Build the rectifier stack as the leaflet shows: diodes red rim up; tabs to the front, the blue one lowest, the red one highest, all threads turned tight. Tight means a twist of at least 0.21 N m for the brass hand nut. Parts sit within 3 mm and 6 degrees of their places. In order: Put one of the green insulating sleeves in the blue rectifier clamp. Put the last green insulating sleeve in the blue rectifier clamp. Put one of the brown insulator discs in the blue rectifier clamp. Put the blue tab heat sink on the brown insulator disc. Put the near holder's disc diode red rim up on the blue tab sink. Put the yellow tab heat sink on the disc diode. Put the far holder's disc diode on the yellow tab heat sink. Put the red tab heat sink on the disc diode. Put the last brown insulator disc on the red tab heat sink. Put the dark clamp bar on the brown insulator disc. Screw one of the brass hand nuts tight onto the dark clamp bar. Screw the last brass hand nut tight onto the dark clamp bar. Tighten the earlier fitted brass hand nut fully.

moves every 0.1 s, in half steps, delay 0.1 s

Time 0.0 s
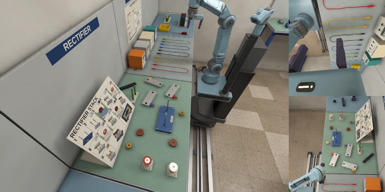C547 R580610527493600494400493507072e652603538

hold
B500502500
B500508500
B500517500
B500526500
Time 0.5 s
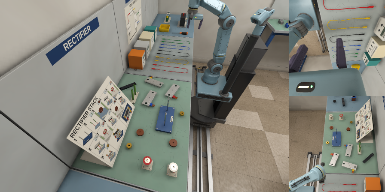C547 R580610525493600493400493507072e652603537

B500534501
B500541501
B500547501
B500553501
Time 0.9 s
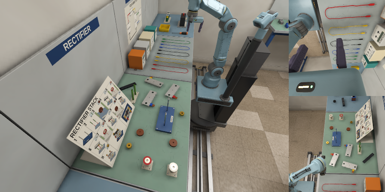C547 R576610510493600493400493507072e648603523

B500558501
B500562500
B500565500
B500567501
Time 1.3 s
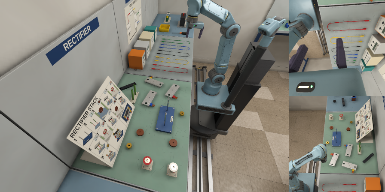C547 R570610484493600493400493506072e643603499

B500567501
B500568501
B501567501
B501564501
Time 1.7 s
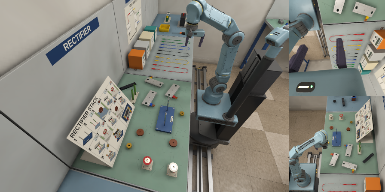C547 R563610455493600494400493506072e636603470

B500561501
B500557501
B500552501
B500545501
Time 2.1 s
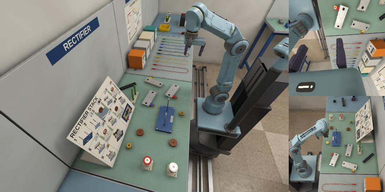C547 R557610429493600494400493506072e629603444

B501539500
B501532500
B500525500
B500516501
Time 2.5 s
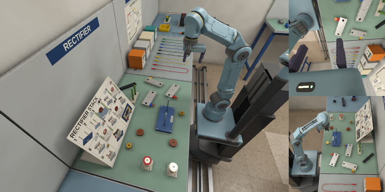C547 R553610413493600494400493506072e625603427

B500507500
hold
hold
hold
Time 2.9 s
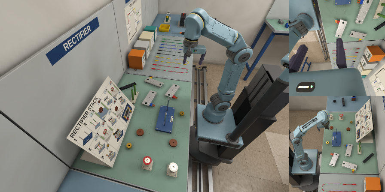C547 R552610411493600493400493506072e624603423

hold
R490512502498478499460
R478526505496454498500
R466540507493430497500
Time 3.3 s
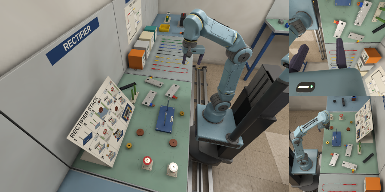C547 R551612411494599492400494494064e623603423

R464546508491414496500
R458550510492410494500
R459548512494410495500
R462548511496410494500
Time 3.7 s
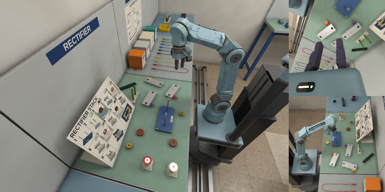C547 R542622413505599486422495437032e615604424

R461548513496410494500
R459548512498410495500
R458550514500404496500
R454554514502400496500
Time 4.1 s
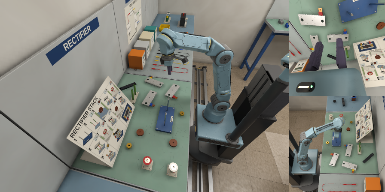C547 R534632416518598492480495402032e603607426

R451558517502396496500
R450558519503392499500
R447556520503392499500e466516511
R445556519503392499500e470516513
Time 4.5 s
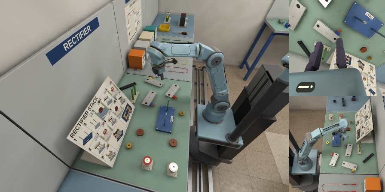C547 R523645420520598509555497417032e593611427

R445558519508394497500e475514506
R449554516515396496500e481510502
R446554517523396497500
R443552520530396502500
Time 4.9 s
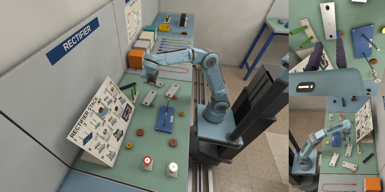C547 R511657424508595529598497481032e586615428

R444548516532402508500
R447546515534408513500
R450540513531416519500
R453536507525422522500
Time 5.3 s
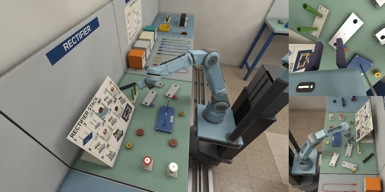C547 R499668428475585546587498550032e588614429

R456534504520426524500
R462530502515434524500
R469526501511446520500e518494523
R481516498507464514500e511498520
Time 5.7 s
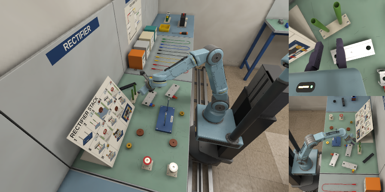C547 R490675429440572536550499586032e593611433

R494506499501484507500e507498508
hold
hold
R493502492
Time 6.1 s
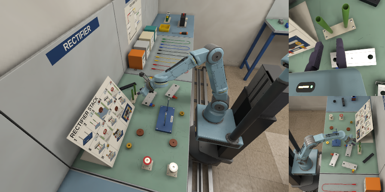C547 R488676429433568529540500592032e595611435

R482508485
R463528494
R450542508
R450542514
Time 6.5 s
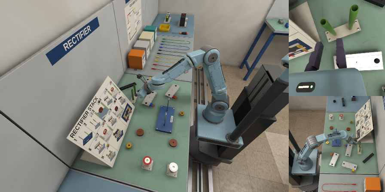C547 R482680427433568529540500592032e590613435

R460530510
R470520508
R475514506
R485506500
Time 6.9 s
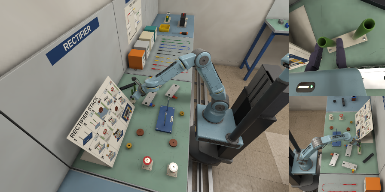C547 R474687430433568529540500591032e580619437

R495502498
R499498497
hold
R500500500500500500468
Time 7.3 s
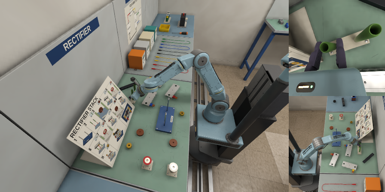C547 R473687429433568529540500591032e578620437

hold
hold
hold
hold
hold
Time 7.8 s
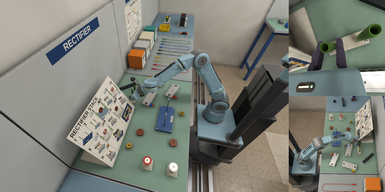C547 R473687429433568529540500591022e579620437

hold
hold
hold
hold
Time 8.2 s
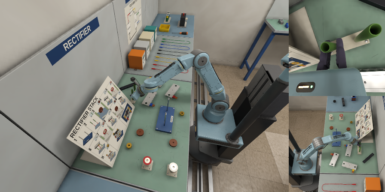C547 R473687429433568529540500591013e579620437

R500482500
R500462500
R503440499
R506426496
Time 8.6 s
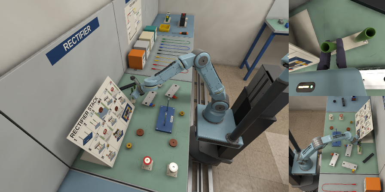C547 R473683430433568529540500591013e580619437

R520418489
R537418482
R551418475e556470488
R557420471e559470485
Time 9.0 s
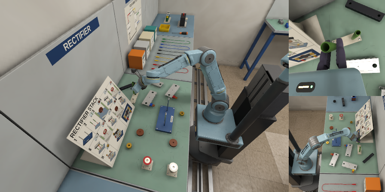C547 R477666427433568529540500592013e588614436

R562422469e565470479
R569424465e568472476
R570436466
R571450464
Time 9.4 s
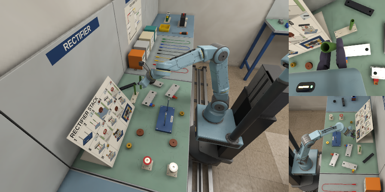C547 R491649420433568529540500592013e602608432

R575466461
R576480462
R584494459
R589504455
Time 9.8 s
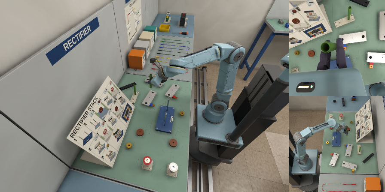C547 R507641412433568529540500592013e618604425

R592510452
R591514454
R591518455
R587522458
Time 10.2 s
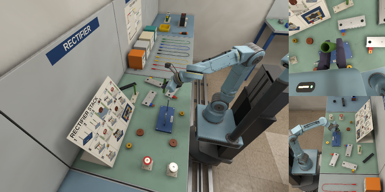C547 R527643402433568529540500592013e638603415

R569518465
R547512475
R523508488
hold
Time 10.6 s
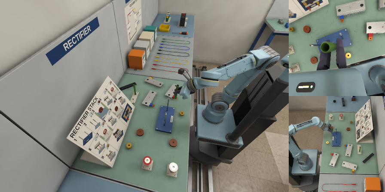C547 R542646394433568529540500592013e651604410

hold
R500500500
R499500502
R490504507
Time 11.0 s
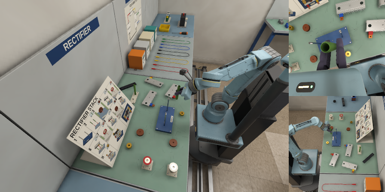C547 R543647394433568529540500592013e652605410

R478508514
R468512523
R463514527
R464514526
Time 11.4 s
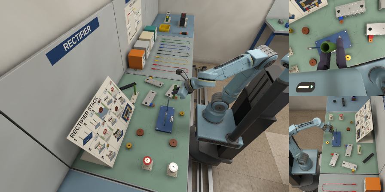C547 R538649397433568529540500592013e648604411

R470514522
R483512512
R493512506
R500510500
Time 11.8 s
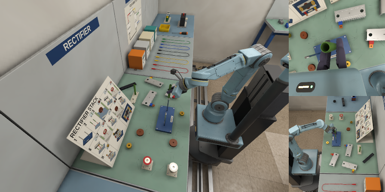C547 R533652401433568529540500592013e643603413

R500510500
R500506500
hold
R500500500
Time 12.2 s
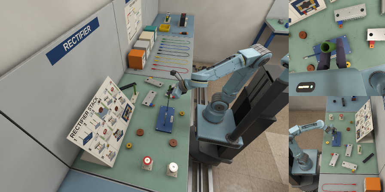C547 R533653401433568529540500592013e642603414

hold
R500504500
R500520500
R500540500
R500560500
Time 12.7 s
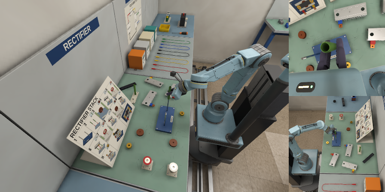C547 R533656401433568529540500592013e642603414

R501572498
R501576498
R500576500
R500574500
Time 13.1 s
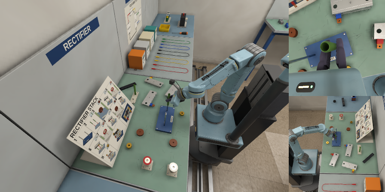C547 R533672401433568530540500591013e636603415

R501570498
R501552498
R501532498
R501514498
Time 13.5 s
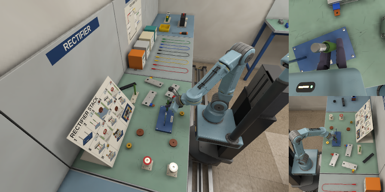C547 R533685401433568530540500591013e625603420

R498504499
R498502499498500499500
hold
hold
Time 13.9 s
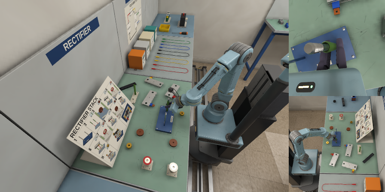C547 R533686401433568529540500591013e623603421

R500500500500500500500
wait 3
R500500500500500500519
hold
hold
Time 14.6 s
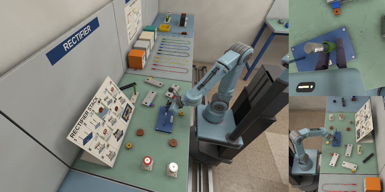C547 R533686401433568529540500591020e623603421

hold
hold
hold
R502498501
R507494503
